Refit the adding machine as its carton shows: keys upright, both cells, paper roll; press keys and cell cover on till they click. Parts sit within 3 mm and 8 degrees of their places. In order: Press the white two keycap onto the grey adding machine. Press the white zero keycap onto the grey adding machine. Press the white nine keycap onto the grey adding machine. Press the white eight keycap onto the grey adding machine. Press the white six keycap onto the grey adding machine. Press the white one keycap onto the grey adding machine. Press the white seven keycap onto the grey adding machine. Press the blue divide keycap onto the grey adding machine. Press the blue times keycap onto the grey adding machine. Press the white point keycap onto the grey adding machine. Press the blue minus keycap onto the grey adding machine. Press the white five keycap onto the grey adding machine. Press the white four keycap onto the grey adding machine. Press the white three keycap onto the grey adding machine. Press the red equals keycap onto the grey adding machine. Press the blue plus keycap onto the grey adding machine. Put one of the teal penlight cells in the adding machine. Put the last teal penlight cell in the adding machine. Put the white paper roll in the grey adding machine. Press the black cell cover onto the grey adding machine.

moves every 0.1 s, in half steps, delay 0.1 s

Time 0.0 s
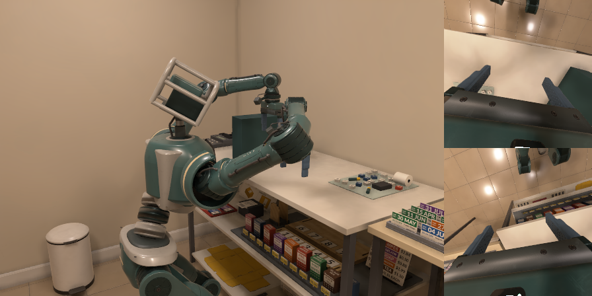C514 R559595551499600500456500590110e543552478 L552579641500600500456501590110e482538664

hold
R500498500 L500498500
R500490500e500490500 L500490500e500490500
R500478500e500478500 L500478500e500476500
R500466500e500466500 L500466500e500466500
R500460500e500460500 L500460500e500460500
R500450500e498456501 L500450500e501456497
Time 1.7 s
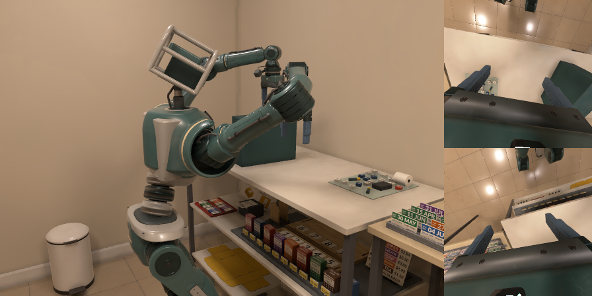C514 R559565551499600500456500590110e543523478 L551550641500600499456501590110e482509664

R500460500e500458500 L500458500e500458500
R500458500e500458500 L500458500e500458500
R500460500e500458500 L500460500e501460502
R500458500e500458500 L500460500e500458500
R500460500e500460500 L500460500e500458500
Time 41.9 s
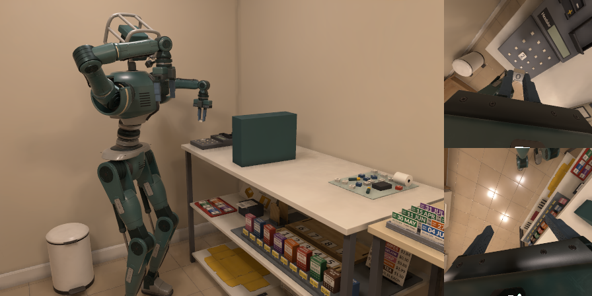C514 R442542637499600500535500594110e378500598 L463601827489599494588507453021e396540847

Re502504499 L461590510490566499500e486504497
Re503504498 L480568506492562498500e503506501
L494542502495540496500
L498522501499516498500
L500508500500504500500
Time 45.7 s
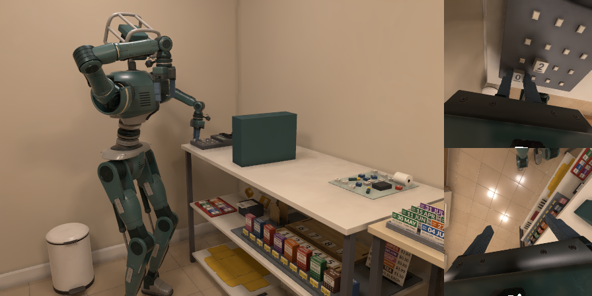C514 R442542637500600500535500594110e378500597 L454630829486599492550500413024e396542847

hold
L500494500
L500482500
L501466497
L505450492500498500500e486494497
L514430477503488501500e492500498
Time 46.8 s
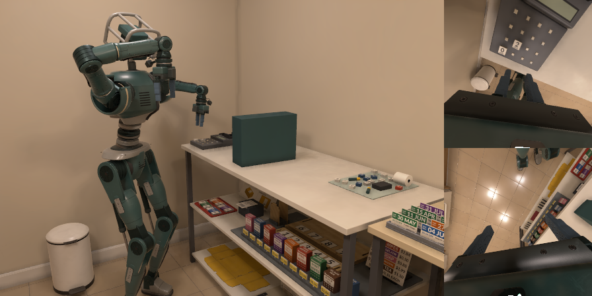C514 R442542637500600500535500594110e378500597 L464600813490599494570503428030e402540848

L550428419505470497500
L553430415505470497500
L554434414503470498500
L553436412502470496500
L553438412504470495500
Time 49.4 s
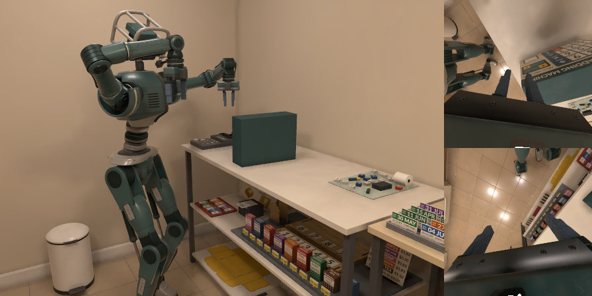C514 R457542617500600500535500594110e393500577 L509565745500600500599500483030e480534809

B549468500
B552467501
B555466501
B558464500
B560462500
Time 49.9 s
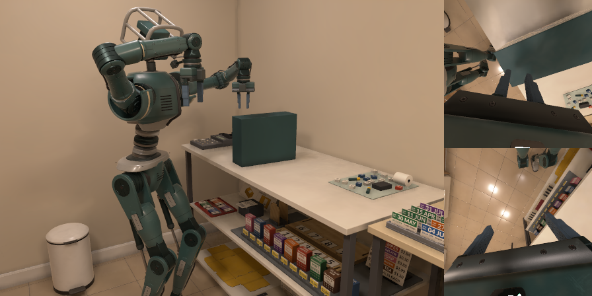C514 R476542592500600500535500594110e413500552 L528565720500600500599500483030e499534784

B561461500
B562460500
B563460500
B563460500
B564460500
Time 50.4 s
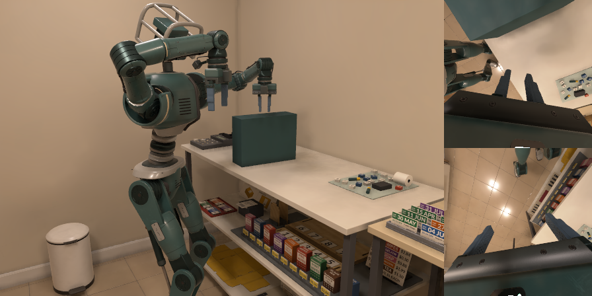C514 R502542557500600500535500594110e441500514 L554565686500600500599500483030e527534747

B563460500
B563460500
B561461500
B560462501
B558463501
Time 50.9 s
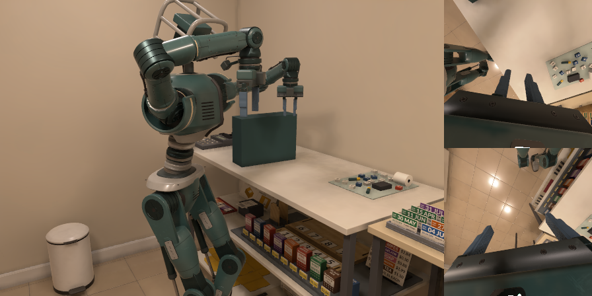C514 R524542528500600500535500594110e460500489 L576565657500600500599500483030e546534721

B556465500
B553466500
B551468500
B548470500
B544472500
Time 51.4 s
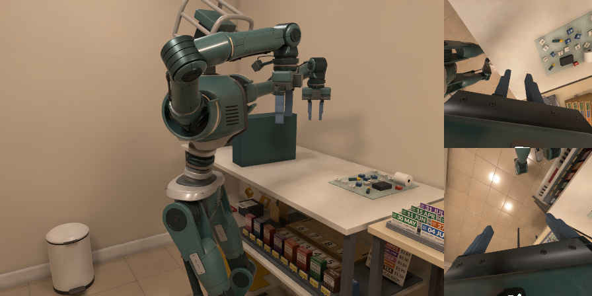C514 R545542501500600500535500594110e481500461 L597565629500600500599500483030e567534693

B540474500
B536477500
B532480500
B528482500
B524485500
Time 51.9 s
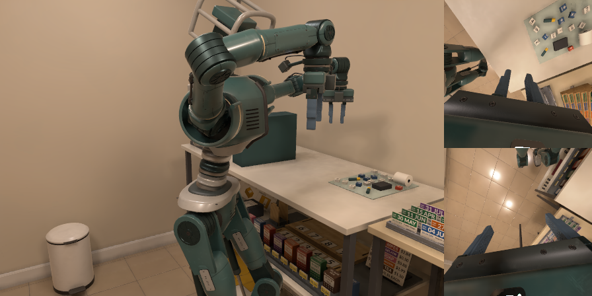C514 R560542481500600500535500594110e496500442 L612565609500600500599500483030e582534674

B519488500
B514491500
B509494500
hold
hold
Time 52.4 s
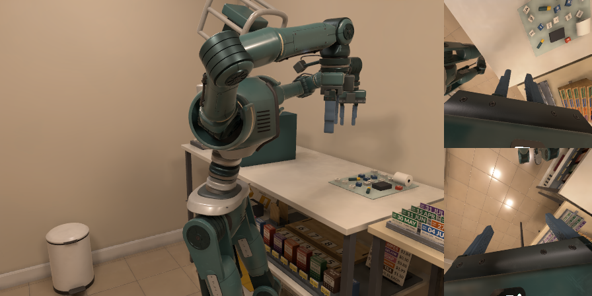C514 R566542472499600500535500594110e503500433 L619565600500600500599500483030e589534665

hold
hold
hold
L520516513500488500500
L541532531500476500500
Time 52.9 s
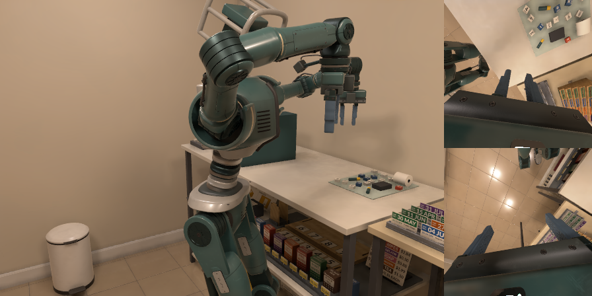C514 R566542472500600500535500594110e503500433 L619565601500600500599500483030e589534665

L563550548500472500500
L577562555500472500500
L583568561500470500500
L584570563500470500500
L583570561499472498500
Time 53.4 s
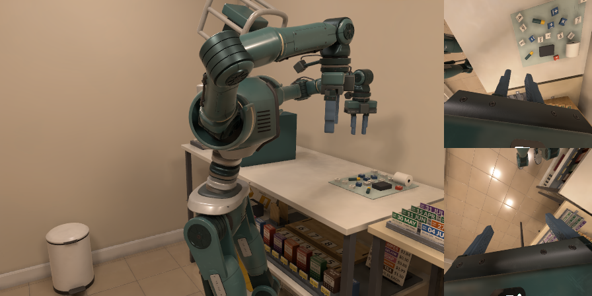C514 R566542472500600500535500594110e503500433 L635578613499600500600501508030e586538667

L582572559501472497500
L579576559502470499500
L578578557500470500500
L577580555499472498500e530516472
L575584552501472497500e536518463
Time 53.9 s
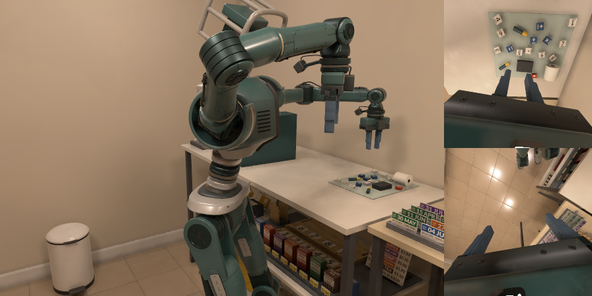C514 R566542472500600500535500594110e503500432 L656598629499600500594501534030e591542664

L569588546501470497500e542524455
L558590539500470500500
L538578526499472498500
L518562510501474497500
L506536501501480497500
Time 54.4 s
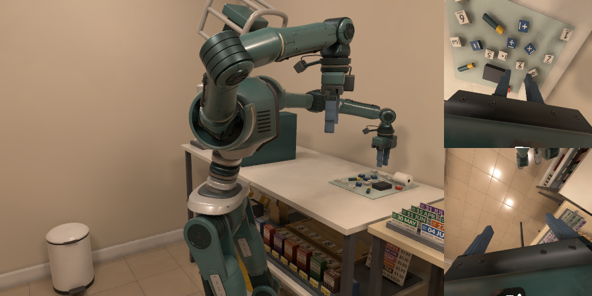C514 R567542472500600500535500594110e503500433 L672620641499600500582501557030e600549652

L502516499
L502504499500496500500
hold
hold
L500500500
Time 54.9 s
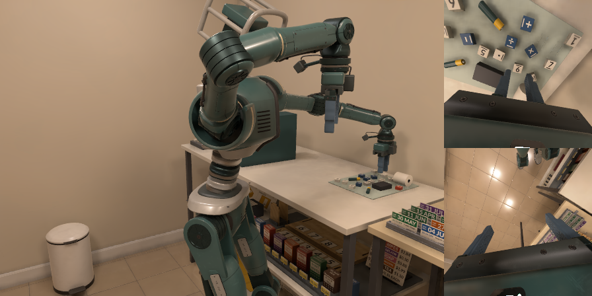C514 R566542472500600500535500594110e503500433 L673625641500600500576500565030e601552651

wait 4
L498500501
hold
hold
hold
L500518500
L498534501500502500500
